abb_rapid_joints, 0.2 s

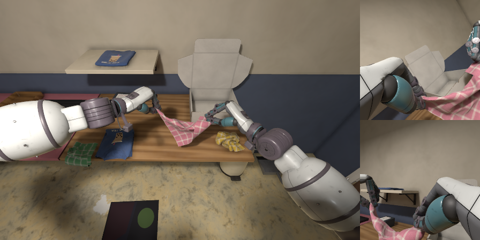R joints 25 43 -20 120 49 -20 28, 666 -126 1053, 43 70 -57, 76 6 65, 0, tips 22 51 154, 30 63 155, 6 60 154. L joints 83 60 -82 119 16 -27 65, 709 103 1064, 44 -35 -83, -69 45 -56, 0, tips 20 -49 154, 30 -64 155, 6 -61 155. Torso joints 525. Base. Head 0 43. Camera 164 0 1505, 73 0 -68, 0 -100 0
T_ROB_R: MoveAbsJ [25.3,43.1,-19.6,120.0,49.1,-20.5,27.6], vmax, fine, tool0;
T_ROB_R: g_MoveTo 0.0;
T_ROB_R: Set_thumb [21.8,50.6,153.7];
T_ROB_R: Set_index [30.3,62.7,155.0];
T_ROB_R: Set_middle [6.2,59.6,154.2];
T_ROB_L: MoveAbsJ [82.8,60.0,-82.2,119.1,16.1,-26.6,64.9], vmax, fine, tool0;
T_ROB_L: g_MoveTo 0.0;
T_ROB_L: Set_thumb [19.8,-48.9,154.4];
T_ROB_L: Set_index [29.8,-64.0,155.3];
T_ROB_L: Set_middle [6.1,-60.9,154.6];
Set_torso [524.7];
Set_base [0.0,0.0,0.0];
Set_head [0.0,43.1];

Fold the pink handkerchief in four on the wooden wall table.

T_ROB_R: MoveAbsJ [24.9,42.6,-19.1,120.1,48.5,-21.0,27.9], vmax, fine, tool0;
T_ROB_R: Set_thumb [22.5,66.7,148.0];
T_ROB_R: Set_index [29.2,52.1,151.2];
T_ROB_R: Set_middle [6.5,55.6,152.1];
T_ROB_L: MoveAbsJ [82.8,60.0,-82.2,119.1,16.2,-26.5,64.9], vmax, fine, tool0;
T_ROB_L: Set_thumb [22.6,-67.8,148.5];
T_ROB_L: Set_index [28.9,-50.9,150.5];
T_ROB_L: Set_middle [6.7,-55.7,152.4];
Set_head [-0.2,43.1];
